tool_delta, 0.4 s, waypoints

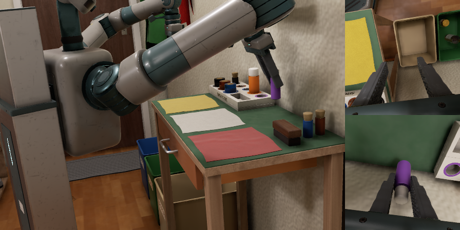R 305 290 1297, 39 92 8, -22 1 98, 30. L -9 268 1723, 0 100 0, -22 0 98, 60. Base. Camera 1176, -2 27 96, 100 9 0

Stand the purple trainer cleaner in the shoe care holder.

R495595499499500500492 L500500500 B500500500
